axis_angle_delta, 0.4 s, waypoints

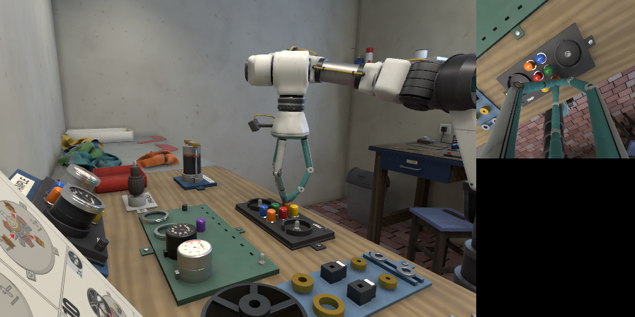R 441 -194 901, 0 0 -100, -79 -61 0, 0, tips 0 -5 199, 5 3 199, -4 3 199. Camera 746 387 1126, -30 -93 -20, -95 30 1

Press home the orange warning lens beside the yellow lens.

position: -0.3 2.1 1.0; rotation: -0.13 0.31 0.94 0.7; gripper: 0.0; thumb: 0.0 0.7 -0.2; index: -1.0 -0.5 -0.2; middle: 0.9 -0.5 -0.2
